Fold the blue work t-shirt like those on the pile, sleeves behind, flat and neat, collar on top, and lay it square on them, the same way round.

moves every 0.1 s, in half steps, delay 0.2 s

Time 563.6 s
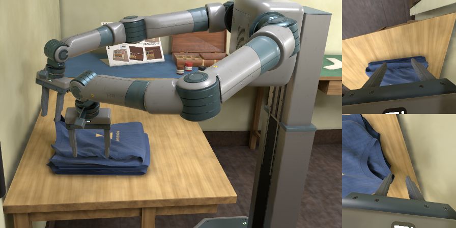C521 R391648605484599507409483537049e465568658 L442648536498595531400500492089e519573476

R505522489498500499500
R505524489
R506524492499500497500
R507524490499500497500
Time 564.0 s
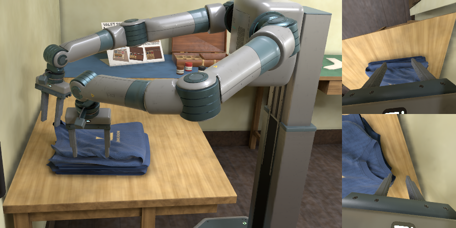C521 R391652603485599506409483537049e466571654 L442648536498595531400500492089e519573476

R510522489498500495500
R512520488
R518518486498500495500
R524514487498500495500
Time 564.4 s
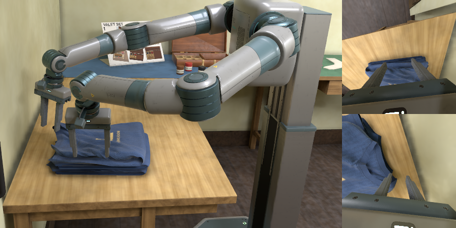C521 R391657601487599505408486537049e468573649 L442648536498595531400500492089e519573476

R526510486496500494500
R528504487
R529500485497500496500
R529498485498500495500
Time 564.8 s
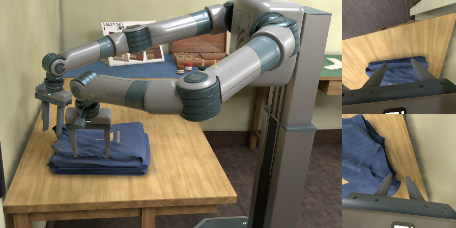C521 R394660598490599504408489537049e470575644 L442648536498595531400500492089e519573476

R528498482498500495500
R526496481498500495500
R525496481498500495500
R524494482498500495500
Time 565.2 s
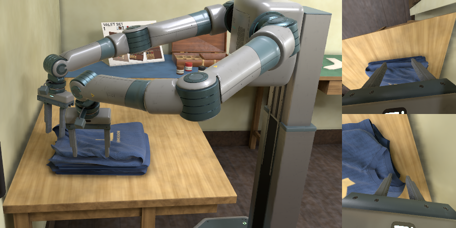C521 R398660595493600503408492538049e470576644 L442648536498595531400500492089e519573476

R523494484498500495500
R518492489497500496500
R514492493497500496500
R511494496
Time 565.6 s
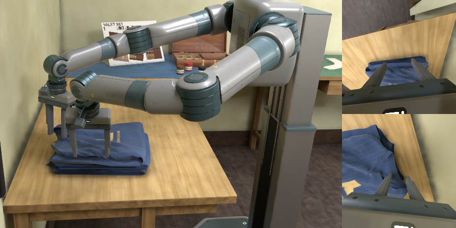C521 R401660592496600502407495538049e471576642 L442648536498595531400500492089e519573476

hold
hold
hold
hold
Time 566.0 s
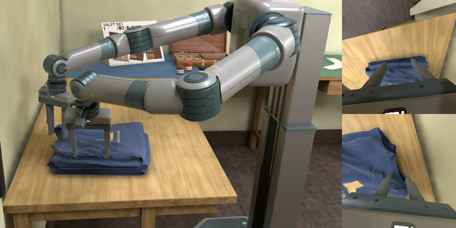C521 R401659591497600501407497538049e471575640 L442648536498595531400500492089e519573476

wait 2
R506496505
R508494506
hold
R508496506
hold
